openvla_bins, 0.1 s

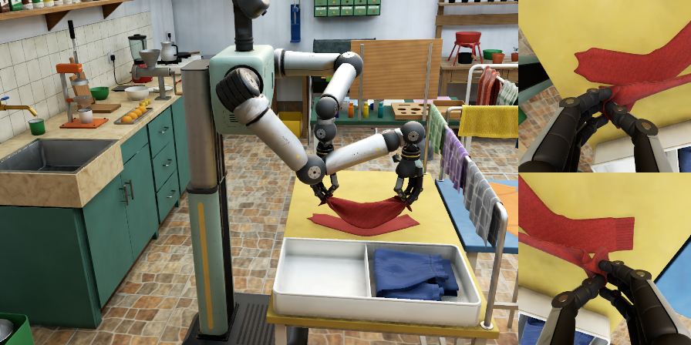R 509 87 1713, 3 93 37, 93 -17 33, 0, tips 0 -8 145, 23 1 145, 0 9 148, -23 -3 145. L 232 76 1762, 4 93 37, 84 17 -51, 0, tips 0 9 146, 23 1 145, 0 -8 148, -23 1 145. Base. Camera 869, -4 -93 -37

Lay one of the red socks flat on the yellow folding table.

128 132 124 128 128 128 0 128 128 128 128 128 128 128 128 128 128 128 128 127 132 127 128 128 128 0 128 128 128 128 128 128 128 128 128 128 128 128 128 128 128
